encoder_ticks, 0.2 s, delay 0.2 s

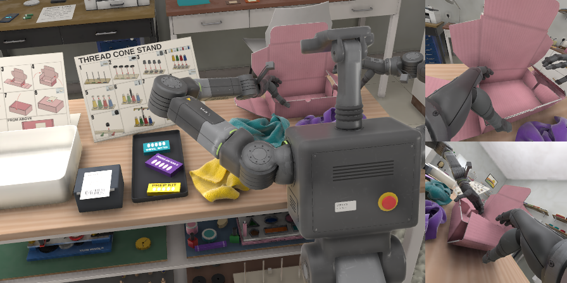R joints 103 58 -85 79 165 -49 -81, 637 -199 89, 25 65 -72, 25 67 70, 93, tips 15 -7 124, 21 101 126, 4 101 126, -13 101 122, -28 100 104. L joints 131 43 -118 108 49 -19 117, 615 34 69, 7 -76 -65, -99 0 -11, 96, tips 15 23 117, 21 -117 118, 4 -117 118, -12 -117 115, -29 -115 94. Torso joints 103. Base. Camera -812 390 856, 83 -5 -56, -10 -99 -5
3225,2706,1080,2945,3926,1486,1125,93,15,-7,124,21,101,126,4,101,126,-13,101,122,-28,100,104,3533,2535,702,3277,2610,1837,3380,96,15,23,117,21,-117,118,4,-117,118,-12,-117,115,-29,-115,94,103,0,0,2048

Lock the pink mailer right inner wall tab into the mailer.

3181,2634,1163,2887,3832,1392,1167,93,15,-6,125,21,100,126,4,100,126,-13,100,122,-28,101,104,3533,2530,693,3269,2626,1847,3380,96,14,21,118,21,-117,117,4,-117,119,-23,-115,116,-21,-112,95,102,0,0,2048
